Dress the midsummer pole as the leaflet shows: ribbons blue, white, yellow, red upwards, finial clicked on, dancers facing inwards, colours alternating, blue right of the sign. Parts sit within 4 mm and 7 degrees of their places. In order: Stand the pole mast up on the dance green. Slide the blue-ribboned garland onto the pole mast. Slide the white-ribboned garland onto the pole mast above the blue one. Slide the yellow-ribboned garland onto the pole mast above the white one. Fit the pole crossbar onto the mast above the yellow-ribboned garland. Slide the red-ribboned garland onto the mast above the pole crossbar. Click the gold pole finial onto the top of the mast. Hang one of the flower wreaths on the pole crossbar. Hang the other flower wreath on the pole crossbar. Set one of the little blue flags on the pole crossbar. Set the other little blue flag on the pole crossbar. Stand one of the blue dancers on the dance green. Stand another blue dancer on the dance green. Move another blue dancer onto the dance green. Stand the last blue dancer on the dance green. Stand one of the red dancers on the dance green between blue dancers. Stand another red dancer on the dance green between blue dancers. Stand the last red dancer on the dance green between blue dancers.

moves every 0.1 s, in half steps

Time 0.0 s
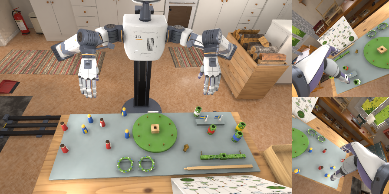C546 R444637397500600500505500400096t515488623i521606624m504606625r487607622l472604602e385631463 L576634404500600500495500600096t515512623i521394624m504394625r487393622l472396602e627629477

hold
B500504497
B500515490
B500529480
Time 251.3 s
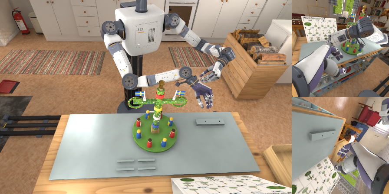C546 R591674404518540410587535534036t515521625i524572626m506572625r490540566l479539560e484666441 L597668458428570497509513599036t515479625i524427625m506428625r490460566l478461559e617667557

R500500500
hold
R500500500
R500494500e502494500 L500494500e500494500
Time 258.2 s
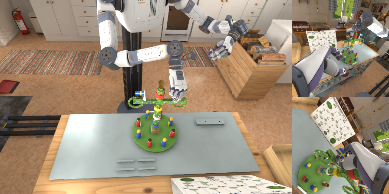C546 R539642387482598494534500406007t515535625i524556626m506557626r490541566l479539560e461618428 L597625458428570497509513599036t515479625i524427625m506428625r490460566l478461559e617624557

Rt500510497i499499499m500497498r500500497l501500497
Rt501509498
Rt500506498r500500497
Rt500505499r500500497l500501498
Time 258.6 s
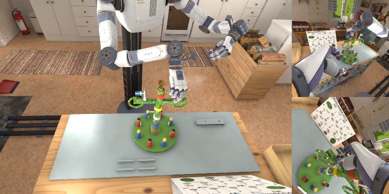C546 R539642387482598494534500406006t515537625i524558626m507558626r490540563l479539557e461618428 L597625458428570497509513599036t515479625i524427625m506428625r490460566l478461559e617624557

hold
Rr499501498l500501498
hold
hold
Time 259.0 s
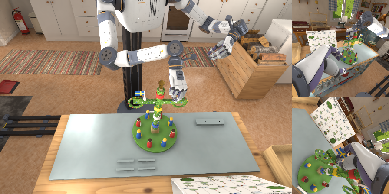C546 R539642387482598494534500406006t515537625i524558626m507558625r490541561l479540555e461618428 L597625458428570497509513599036t515479625i524427625m506428625r490460566l478461559e617624557

R500502500498502498500t500506498
R500502500496504498500r500500499
R498500500496506498500
R500500502498506498500i500497499l500500499
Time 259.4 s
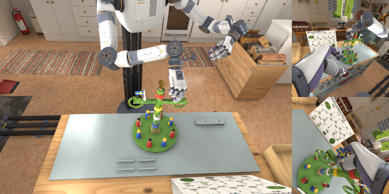C546 R539642387483598492532498405006t515537625i524558626m507558625r490541560l479540554e461618428 L597625458428570497509513599036t515479625i524427625m506428625r490460566l478461559e617624557

R500502502498504498500r500501499
R500502502498504498500
Rt500507498
hold
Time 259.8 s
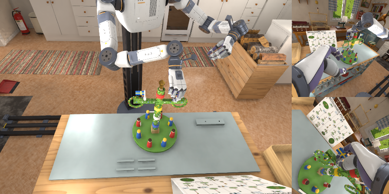C546 R539642388485598492529497404006t515537625i524557625m507558625r490542559l478540554e461619429 L597625458428570497509513599036t515479625i524427625m506428625r490460566l478461559e617624557

hold
R500498500t501507498i499497499r500500499
hold
Rl501501499
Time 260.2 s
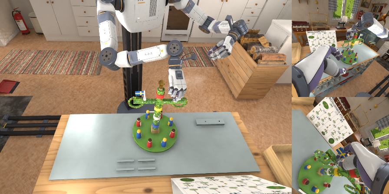C546 R539642388485598492529497404006t516537625i524557625m507558625r490542559l478540554e461619429 L597625458428570497509513599036t515479625i524427625m506428625r490460566l478461559e617624557

hold
hold
R500500502
hold
hold
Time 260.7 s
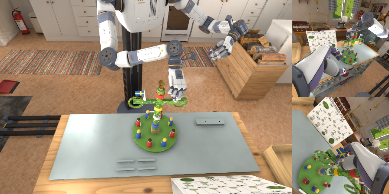C546 R539642388484598492529497404006t516537625i524557625m507558625r490542558l479541553e461619429 L597625458428570497509513599036t515479625i524427625m506428625r490460566l478461559e617624557

hold
R500500502
hold
hold
hold
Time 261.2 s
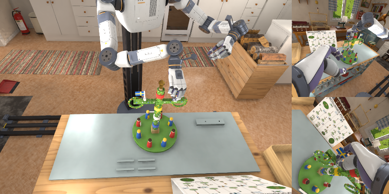C546 R539642388484598492529497404006t516537625i524557625m507558625r490542558l479541553e461619429 L597625458428570497509513599036t515479625i524427625m506428625r490460566l478461559e617624557

hold
R500500498
hold
R500500498
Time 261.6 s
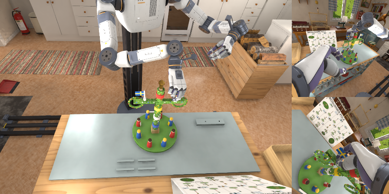C546 R539642388484598492529497404006t516537625i524557625m507558625r490542558l479541553e461619429 L597625458428570497509513599036t515479625i524427625m506428625r490460566l478461559e617624557

hold
hold
hold
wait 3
Rt500504499i500498499m500498499
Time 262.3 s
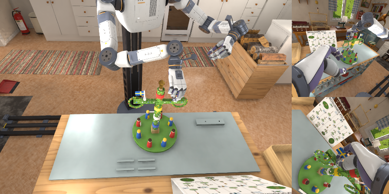C546 R539642388484598492529497404006t516537625i524557625m507558625r490542558l479541553e461619429 L597625458428570497509513599036t515479625i524427625m506428625r490460566l478461559e617624557

Rt500499500i500499500m500499500
Rt500498500i500502500m500502500
Rt500496500i500505500m500505500
Rt500490500i500511500m500511500r500500502l500499501
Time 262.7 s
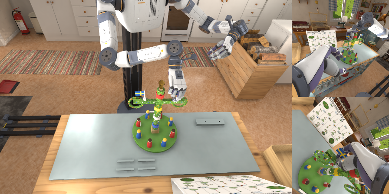C546 R539642388484598492529497404012t515534625i524560625m507561625r490542558l479541553e461619429 L597625458428570497509513599036t515479625i524427625m506428625r490460566l478461559e617624557

R500496502t500487500i500513500m500513500r500498503
R502478502t500490500i500509500m500508500r500497504l501498503
R506458504r500498504l501498503e511478489
R510446505r500500502l501498503e517470485
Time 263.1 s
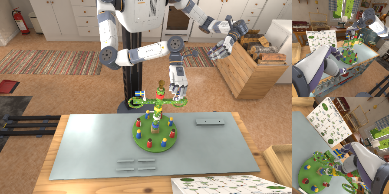C546 R540636389485598492529496404033t515523625i524571625m507571626r490539563l479539556e462617428 L597625458428570497509513599036t515479625i524427625m506428625r490460566l478461559e617624557

R512438505r500500502l500500502
R514434505i499500500r500500502l500500502
R518436505498498500500t500499500i499501500m500501500r500500502
R534450504494494500500l500500502
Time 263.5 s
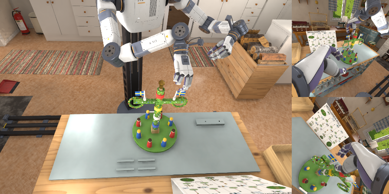C546 R543623389485598490530495405035t515522625i523571625m507571626r490539565l479538558e467611425 L597625458428570497509513599036t515479625i524427625m506428625r490460566l478461559e617624557

R556468504490488499500i500501500r500501501e533462492
R584490500482480497500e538460495
R609508496476474496500e550476508
R623518497474472496500e563490521
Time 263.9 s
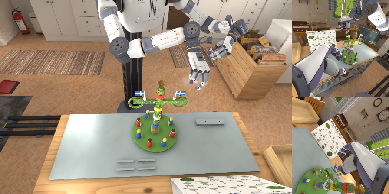C546 R563621389489596475544483412036t515521625i524572625m507572626r490540566l479539559e476604425 L597625458428570497509513599036t515479625i524427625m506428625r490460566l478461559e617624557

R625520497472470494500e568496527
R621518497472472494500e564494529
R610518498474474494500e558480524
R586514498480478497500e545474517
